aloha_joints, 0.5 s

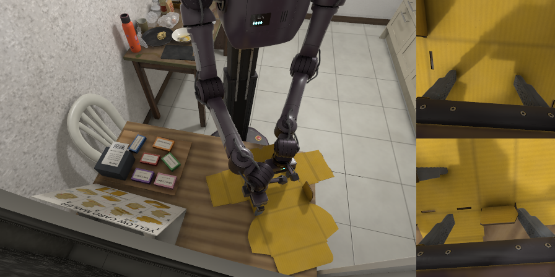R joints 25 0 -11 59 -31 -82 -52, 550 -128 54, 0 0 -100, 100 5 0, 110. L joints 11 -7 -32 67 14 -75 20, 473 3 16, 11 0 -99, 3 -100 0, 100. Torso joints 908. Base. Camera 804 -309 906, -55 6 -83, 18 98 -5
[0.198, -0.128, -0.558, 1.172, 0.250, -1.306, 0.354, 0.91, 0.438, -0.005, -0.187, 1.024, -0.549, -1.432, -0.901, 1.00, 0.908, 0.000, 0.000, 0.000]

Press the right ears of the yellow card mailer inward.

[0.197, -0.129, -0.555, 1.140, 0.243, -1.281, 0.354, 0.91, 0.335, -0.061, -0.082, 1.229, -0.628, -1.628, -0.892, 1.00, 0.907, 0.000, 0.000, 0.000]
